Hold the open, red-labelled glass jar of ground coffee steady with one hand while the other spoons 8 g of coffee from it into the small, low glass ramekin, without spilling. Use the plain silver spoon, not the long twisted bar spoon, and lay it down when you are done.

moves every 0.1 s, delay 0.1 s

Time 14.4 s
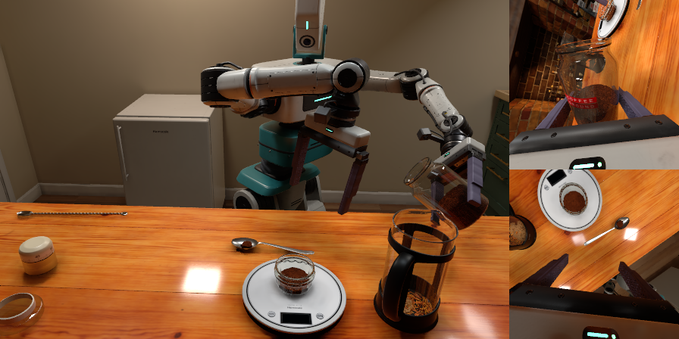C525 R533601428482598501436487576123e480547461 L607605419467542415470580552095e629564550

R476522498488533513500 L511497497497502487500
R476522498488532513500 L512497497497502487500
R479519499490528511500 L510497498497501488500
R485513500493520508500e505500499 L507498499497501491500
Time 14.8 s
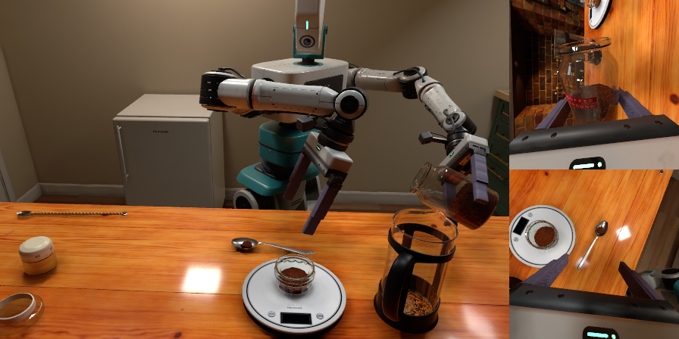C525 R522612426462592498482495598123e479549461 L612604417473544414489587548095e628562549

R491507500496512505500 L505498499498501494500
hold
hold
R500500501
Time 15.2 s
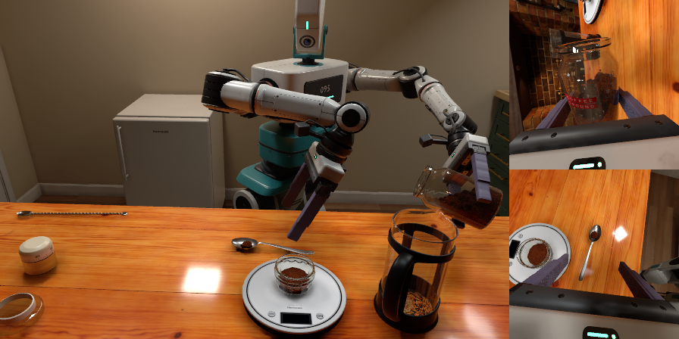C525 R519614426456590499498500600123e481549460 L614604417476544414496588546095e628562549

hold
hold
hold
hold
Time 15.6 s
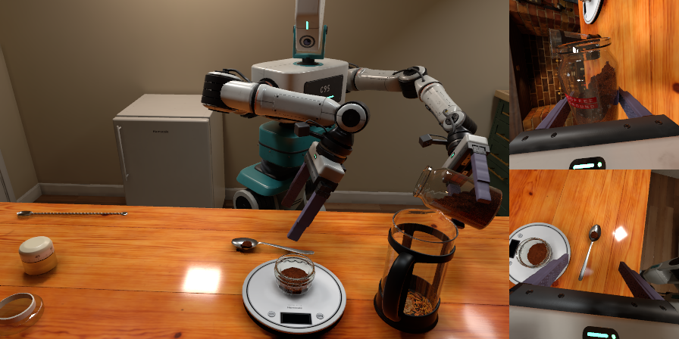C525 R519614426456590499497500600123e481549460 L613604417476544414496588546095e628562549

hold
hold
R499502498500502502460
R499505496500503504460
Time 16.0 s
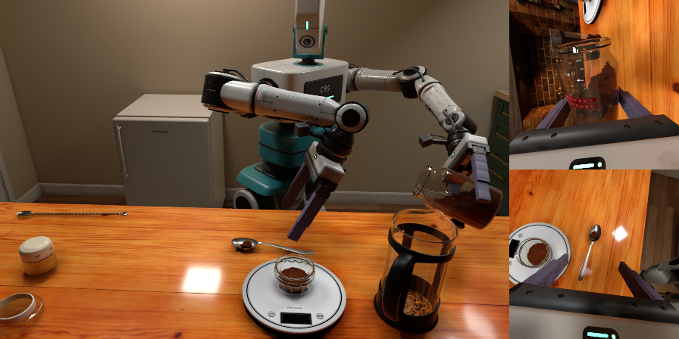C525 R519614426456590499498500600123e481549460 L613604417476544414496588546095e628562549

R500508495500504505460
R499508495500505506500
R499508495500505506500
R500508495500504506460
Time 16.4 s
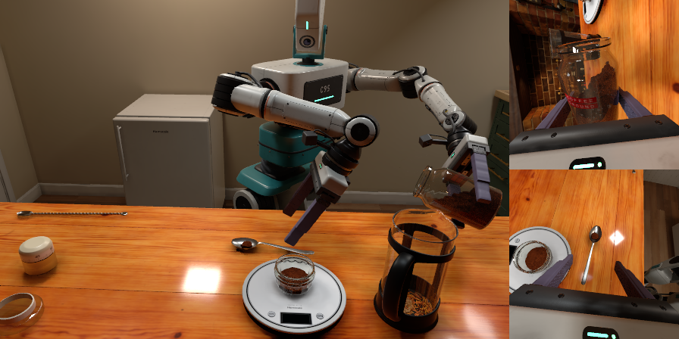C525 R518618424449586503505499600092e487551459 L613604417476544414496588546095e628562549

R499508495500504506460
R499508495500505506460
R499509495500504505460
R499510496500503504463
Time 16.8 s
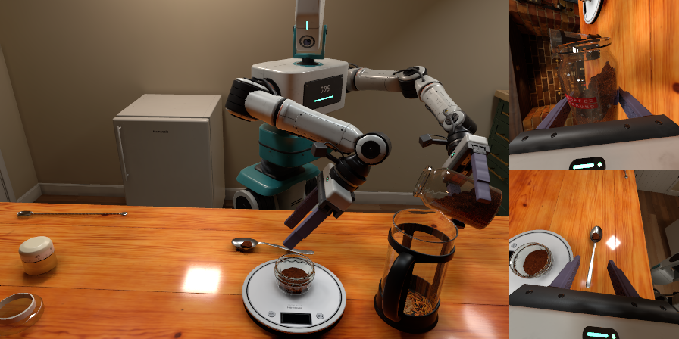C525 R518622422441581508512499599056e495553458 L613604417476544414496588546095e628562549

R499511498
R500512500
R500511500499500500500
R500510500
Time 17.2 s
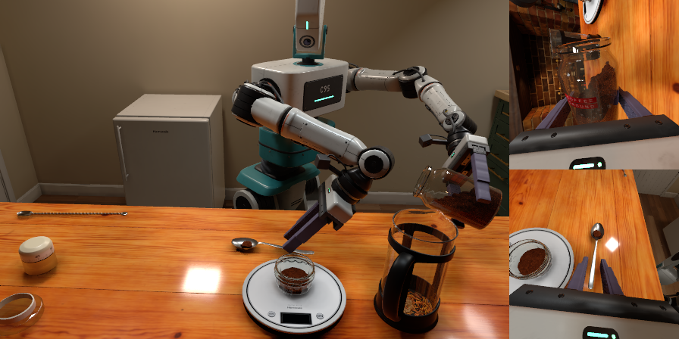C525 R518627421439579509514500599030e499556457 L613604417476544414496588546095e628562549

R500508500500500500500
R500505500
hold
hold
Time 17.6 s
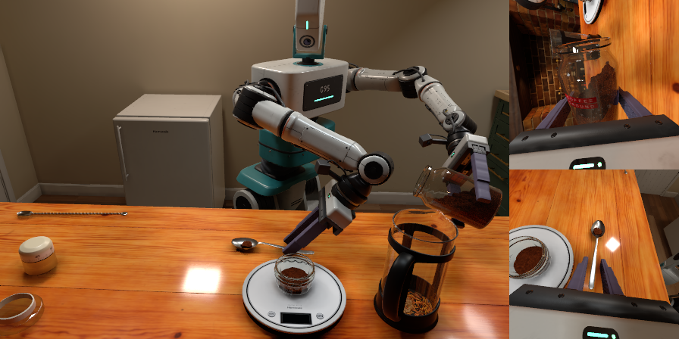C525 R518629421439579509514500599030e500558457 L613604417476544414496588546095e628562549

R500503500500500500470
hold
hold
hold
hold
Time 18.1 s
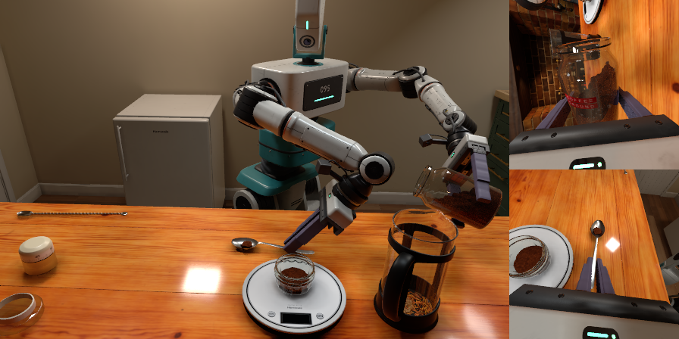C525 R518629421439578509514500599010e500558457 L613604417476544414495588546095e628562549

hold
hold
R499502500
R499500500
R499496500500500499500
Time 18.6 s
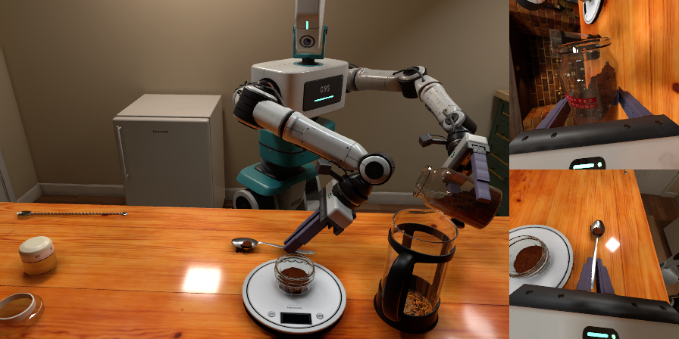C525 R518629421439578509514500599010e500558457 L613604417476544414496588546095e628562549

R500490500500498498500
R504484500500491496500
R508481500501484493500
R510479500501479491500
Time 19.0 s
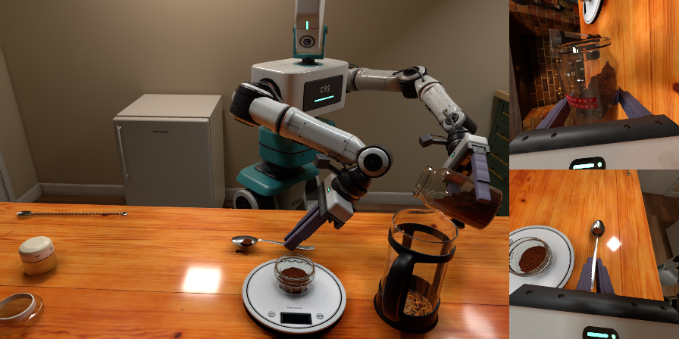C525 R519625421441581505508500600010e497555457 L613604417476544414496588546095e628562549

R512478502501477490500
R514478505500476490500
R514478508499476491500
R515478512498475492500e476490508
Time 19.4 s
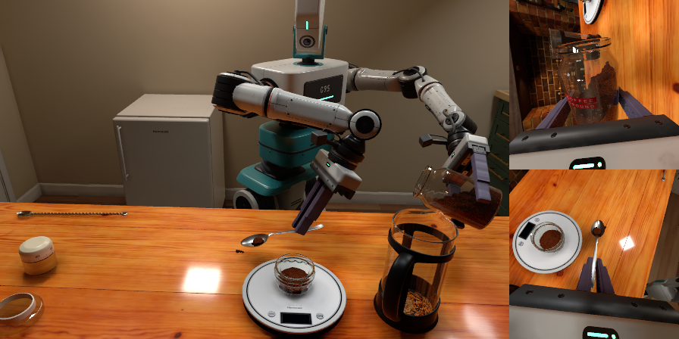C525 R524616422455588487473500596010e486549459 L613604417476544414496588546095e628562549

R517479516498475493500
R518479518497475494500
R518479518496475494500
R518479519497475494500
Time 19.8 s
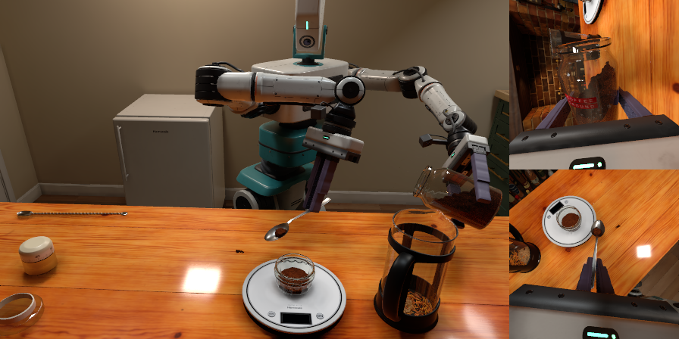C525 R532606428474592469439509578010e475546463 L613604417476544414495588546095e628562549

R518478520497475494500
R519478521496475494500
R518478521496475494500
R517479519497474494500e483503507
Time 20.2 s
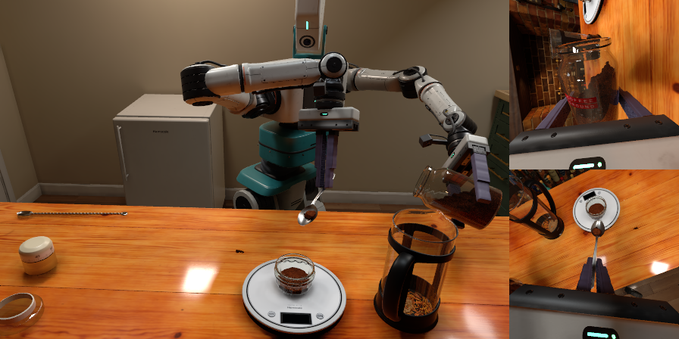C525 R540597437498591458415520548010e467547466 L613604417476544414496588546095e628562549

R517481518497474496500e483501507
R515484517497474498500
R513486516497474499500
R511488514498474500500
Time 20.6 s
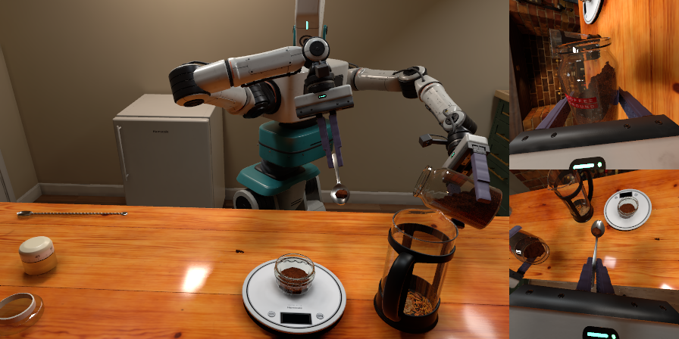C525 R548588445521588457404527510010e461548468 L613604417476544414496588546095e628562549

R508490512497474502500
R507493509497474504500
R505495508497474505500
R504496506496474506500
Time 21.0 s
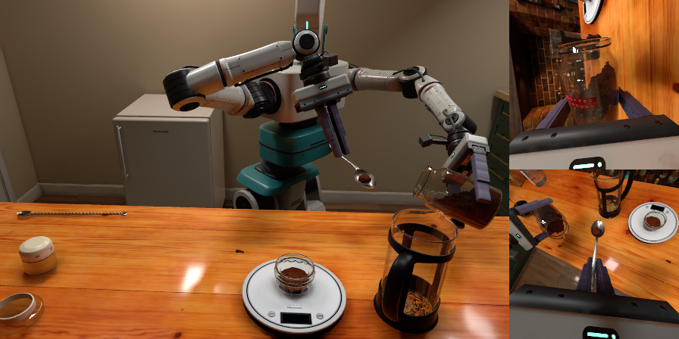C525 R552584450534587465408524470010e458551469 L613604417476544414496588546095e628562549

R502498505496475507500
R502499505496475507500
R501499504496475507500e502497500
R500499504495475508500e503495500
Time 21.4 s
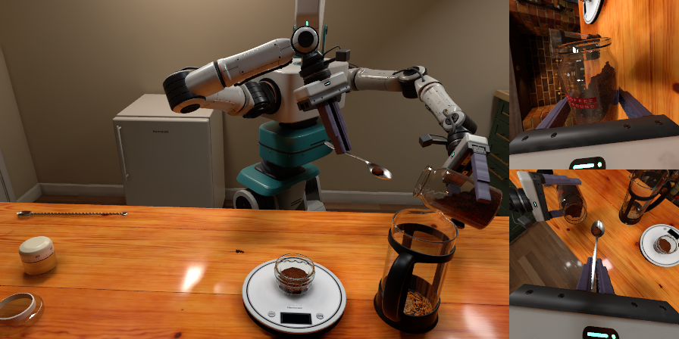C525 R553583453538589474425513435010e458552469 L613604417476544414496588546095e628562549

R501498504495475507500e505496499
R501499503497480506500
R500500502498487504500
R499500501499493502500
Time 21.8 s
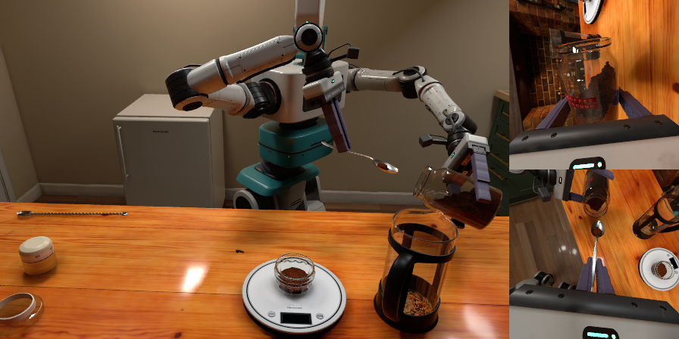C525 R553583454536592482452502413010e460550468 L613604417476544414496588546095e628562549

hold
hold
hold
hold
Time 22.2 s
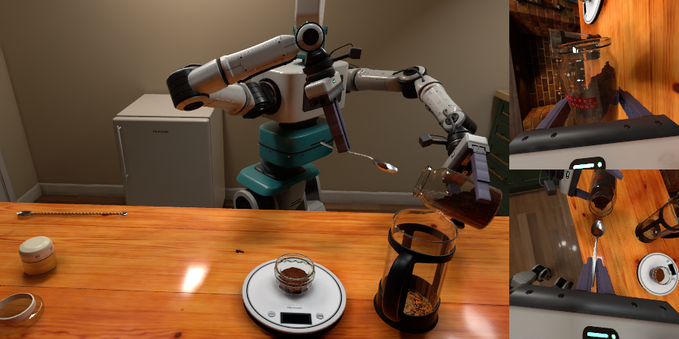C525 R553583454535592484457500410010e460550468 L613604417476544414496588546095e628562549

R500499501
R503500500
R507501498
R513503495500501501500
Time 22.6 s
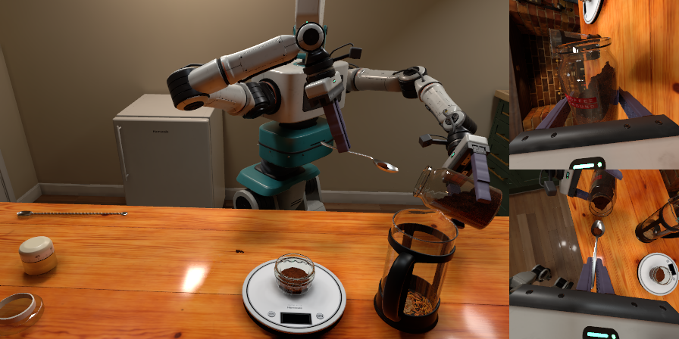C525 R554583454535592484457500410010e461549468 L613604417476544414496588546095e628562549

R521505491500502501500
R528506488501502502500
R531506486502501503500
R532505485502501504500
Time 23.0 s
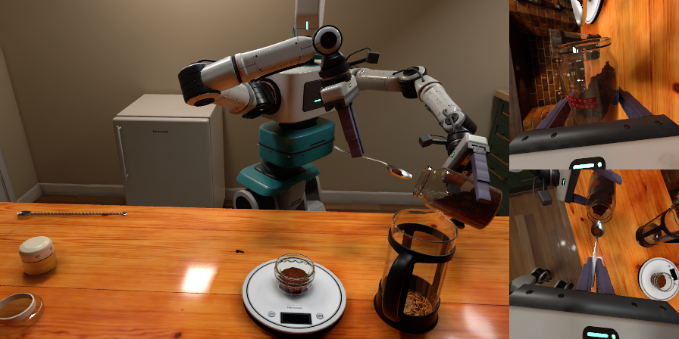C525 R563585450532593484455500411010e470546465 L613604417476544414496588546095e628562549

R531505485501500504500e538486496
R528506487501500503500
R523506489501500502500
R519507490
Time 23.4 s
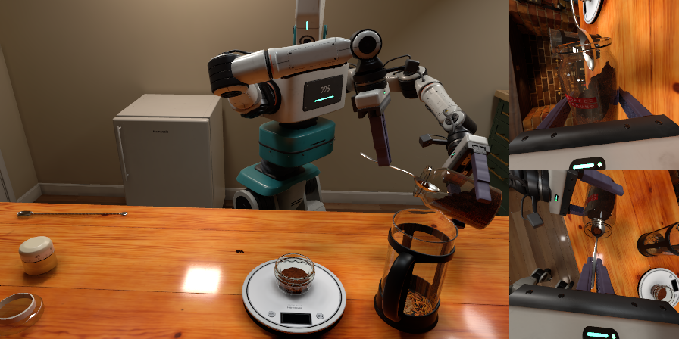C525 R576588444526596487455500411010e486540463 L613604417476544414496588546095e628562549

R518508491500500501500
R518509491
R518510492
R518510492500500500500
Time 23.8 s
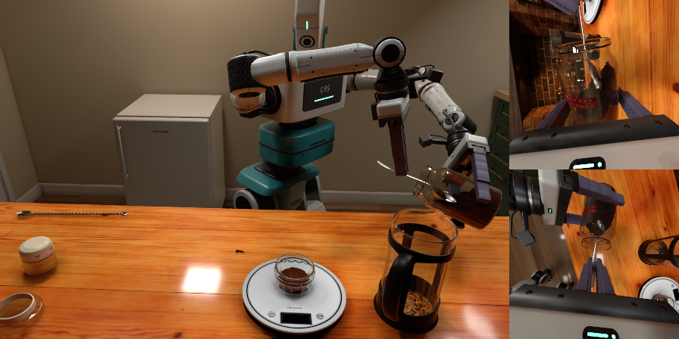C525 R585591439524596488455500411010e496541462 L613604417476544414496588546095e628562549

R518511491
R513509493498500497500
R503502498495500491500
R493498503493500486500
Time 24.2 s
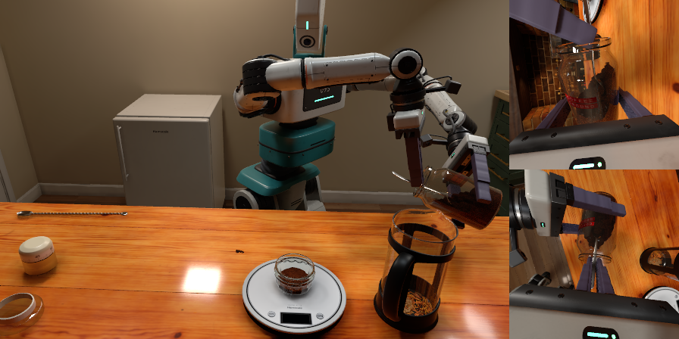C525 R592596436525596488455500411010e503543461 L614604417476544414496588547095e628562549

R489496505493500485500
R487498507494500487500
R482500510495500489500
R477501513496500491500
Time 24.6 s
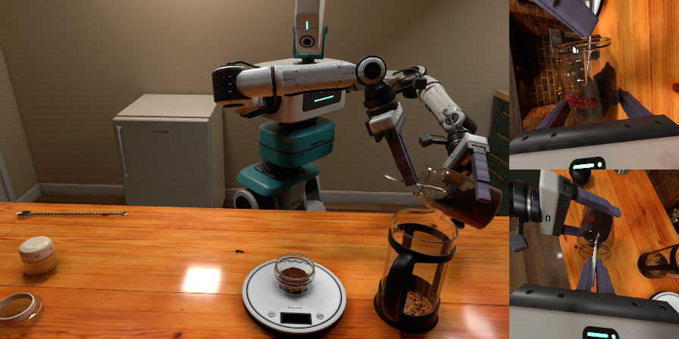C525 R589595437542588479455500411010e484547461 L613604417476544414496588546095e628562549

R476500513497500492500e461512508
R476499513498500495500
R474499513499500498500
R472497514
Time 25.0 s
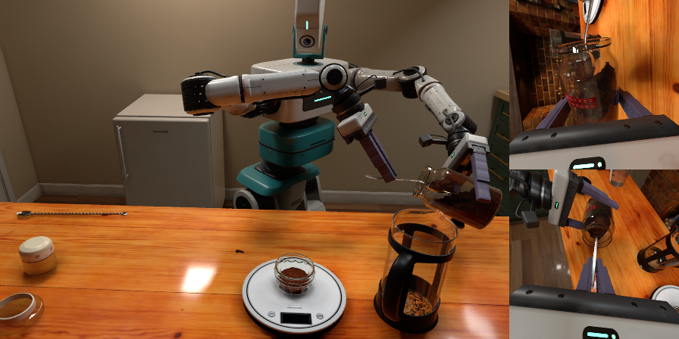C525 R578596443554579473455501411010e467553464 L613604417476544414496588546095e628562549

R471496515
R470497512500501500500
R469498508500503500500
R471500499500507500500
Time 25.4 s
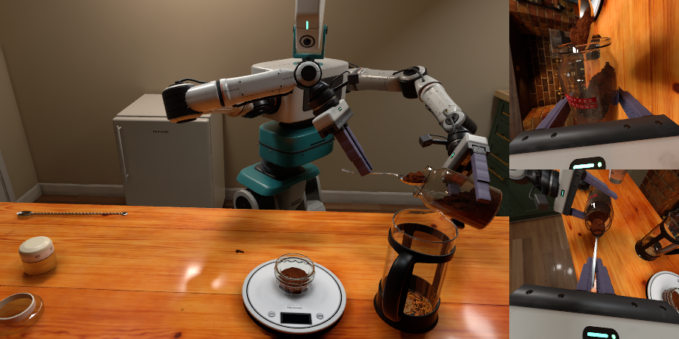C525 R565594449555579472454501411010e455559468 L613604417476544414496588546095e628562549

R476503487500512500500
R480505478500515501500
R481506476500516501500
R480506477500516500500
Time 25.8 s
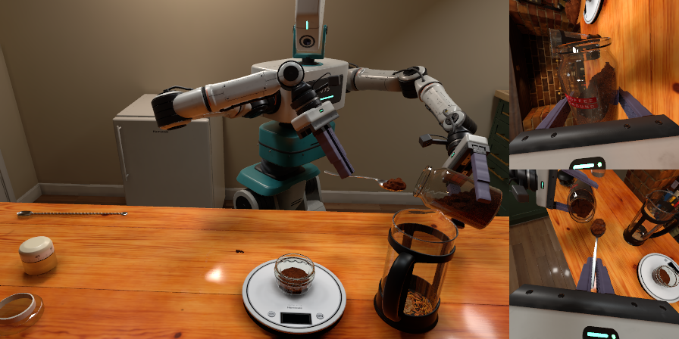C525 R554595444549579464440500420010e449564472 L613604417476544414495588546095e628562549

R479506478500516500500
R478506479500517500500
R477507481500517500500
R476508483499516500500
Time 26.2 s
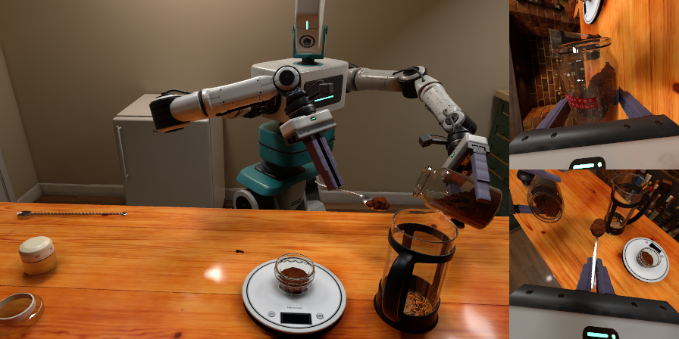C525 R546598435540579454424501435010e447566473 L613604417476544414496588546095e628562549

R476508484499516500500
R476509485500517500500
R475509484500517500500
R475508483500516500500
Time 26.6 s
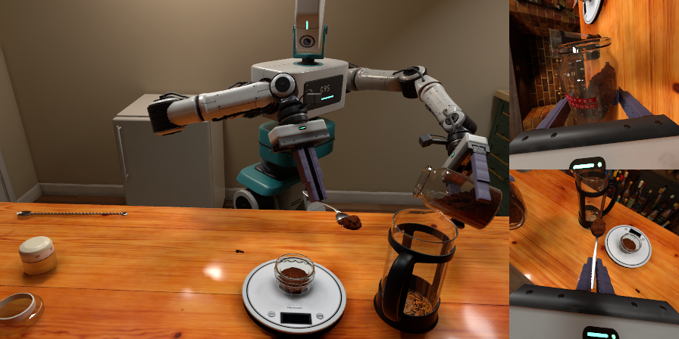C525 R534602426526579444409501460010e445568475 L613604417476544414496588546095e628562549

R476508482500516500500
R478508483500516501500
R480507484500514501500
R484505487499511500500
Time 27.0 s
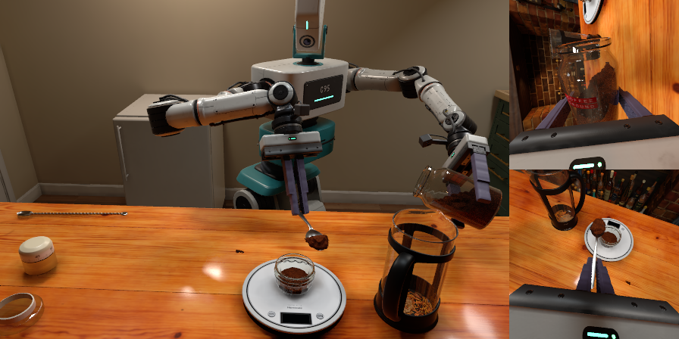C525 R524606419513579440402501481010e445569475 L613604417476544414496588546095e628562549

R490503492499507500500
R495501496500504500500
R499500499500501500500
hold
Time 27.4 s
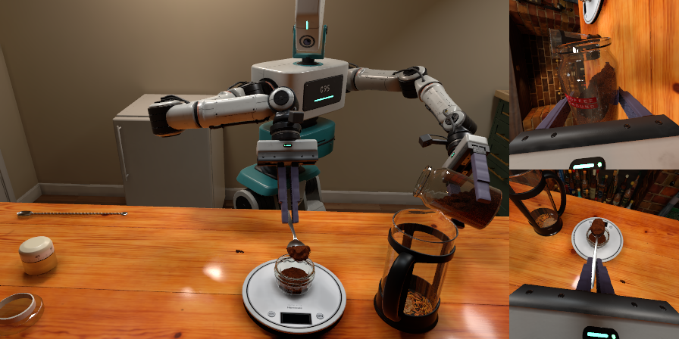C525 R518608414503579439400501496010e445569474 L613604417476544414496588546095e628562549

hold
hold
hold
R500499501501501495500
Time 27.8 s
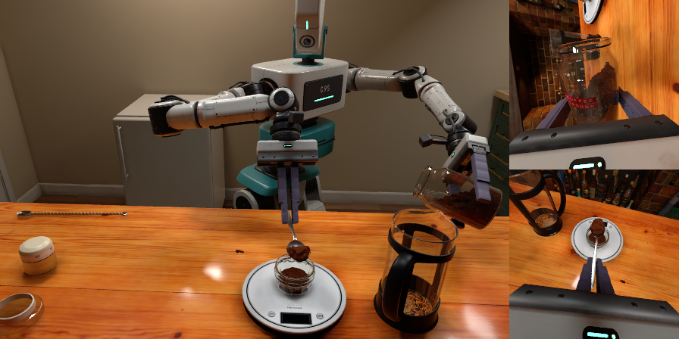C525 R518608414503579439400501496010e445569474 L613604417476544414496588546095e628562549

R501498501502502489500
R502497500503502486500
R502496500504502484500
R502496501504503483500
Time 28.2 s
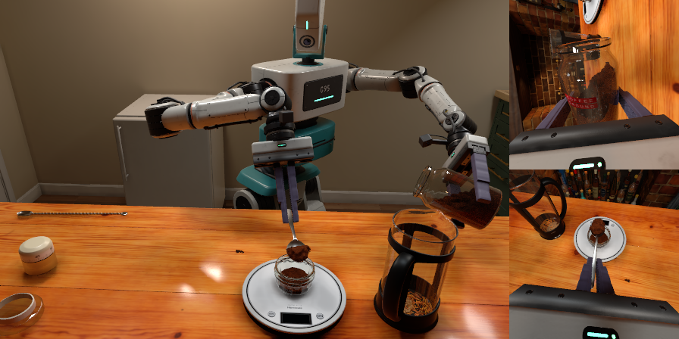C525 R519608414513580441401514498010e441572478 L613604417476544414496588546095e628562549

R502496500504503483500
R502497500503503483500
R502497500503503483500
R501496501504502483500
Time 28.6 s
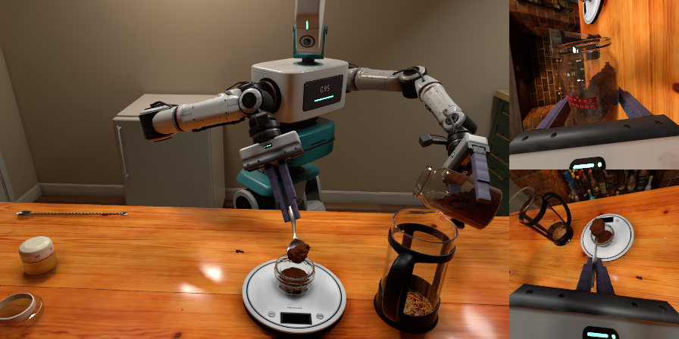C525 R520606414531578445408540504010e435576484 L613604417476544414496588546095e628562549

R501496500504502483500
R501496500504503483500e492514515
R500497500504503484500e493516515
R500496500504503483500
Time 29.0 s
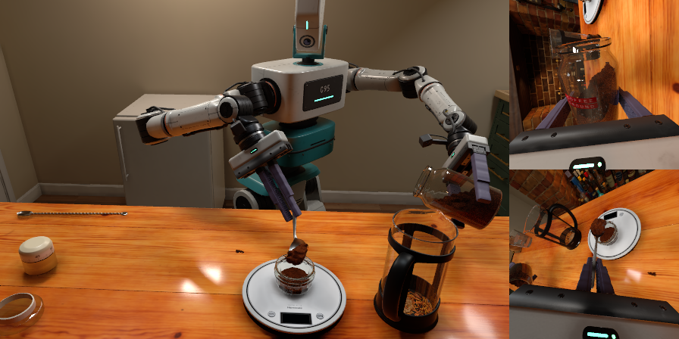C525 R521605414549571449422562511010e431582492 L613604417476544414496588546095e628562549

R500496500504503483500
R500497500503503483500
R499497500503502484500
R499496500504502484500
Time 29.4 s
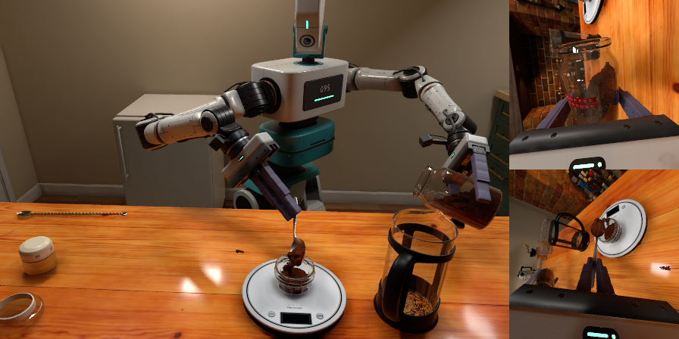C525 R521603414563559450441579518010e428588499 L613604417476544414496588546095e628562549

R499496499504503483500
R499497499504503483500
R498496500504503483500e501518512
R499497500504502485500
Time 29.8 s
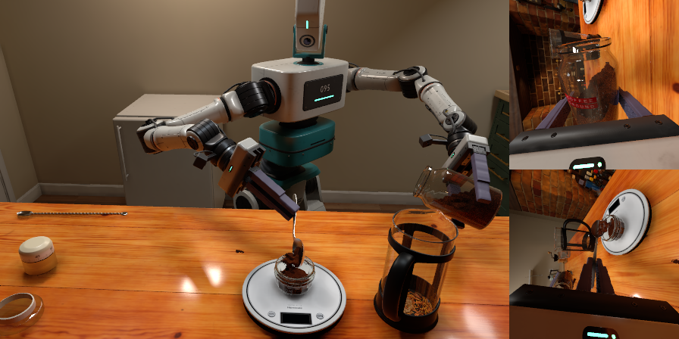C525 R520602414575544450464590525010e427593505 L613604417476544414496588546095e628562549

R499498500502501488500
R499499500501501494500
hold
R500499501500500500500
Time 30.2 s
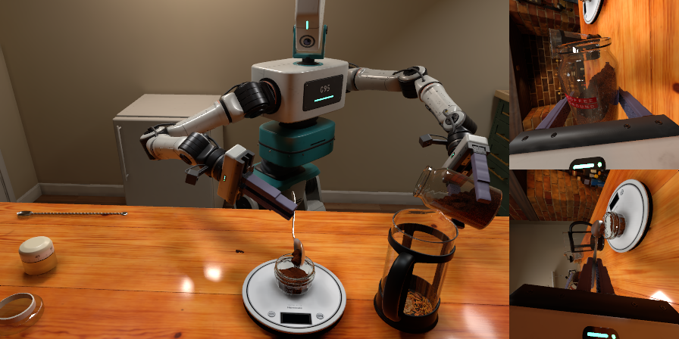C525 R520601413580532450481593530010e427599509 L613604417476544414496588546095e628562549

hold
R499500500497499503500
R499500500494498507500
R499500501492498511500
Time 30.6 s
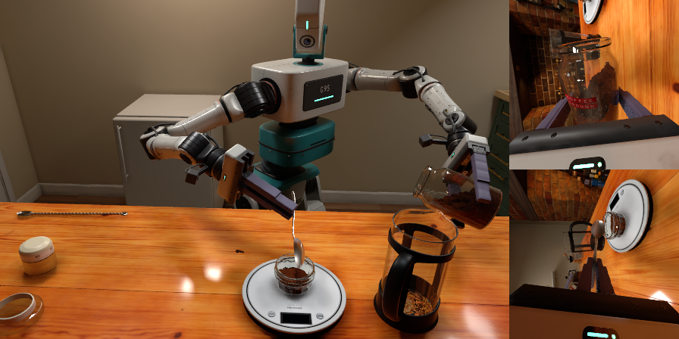C525 R520601413580533450479594529010e427599509 L613604417476544414496588546095e628562549

R498500501490497514500e499493496
R500500502489495515500
R502499504490494514500
R507499510491492513500
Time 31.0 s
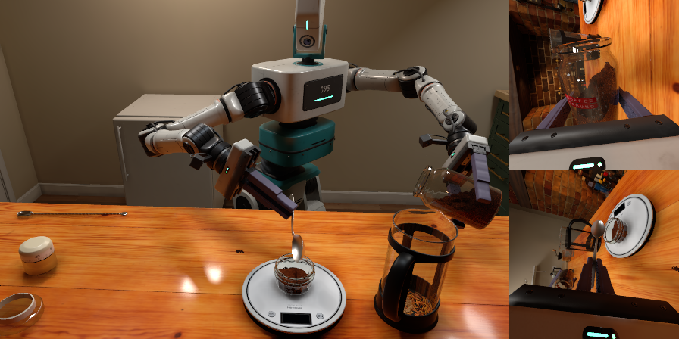C525 R519601414575541449460591513010e427596507 L613604417476544414496588546095e628562549

R511497515492489512500
R514496517494487511500e504494487
R516495517495486511500e505493484
R517495517495486511500
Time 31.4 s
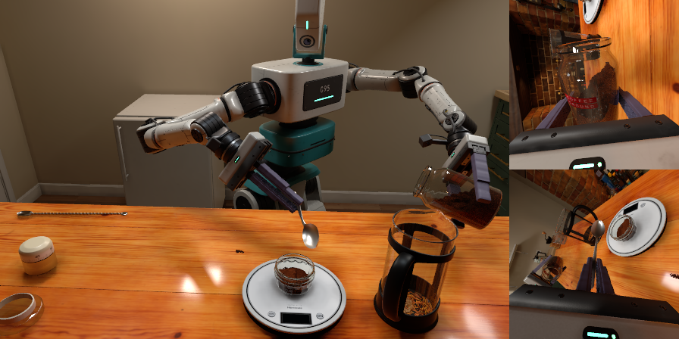C525 R524600419574550455442582495010e427592503 L613604417476544414496588546095e628562549

R517494517495487511500
R517493517494487511500
R517493516494486511500
R516493515495486511500
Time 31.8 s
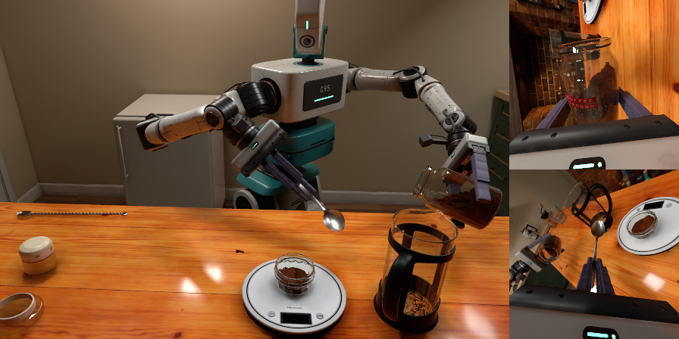C525 R531598427573560466432569476010e430586495 L613604417476544414496588546095e628562549

R516493515495487511500
R516492515494487511500
R516493514494487511500
R516493514494487511500
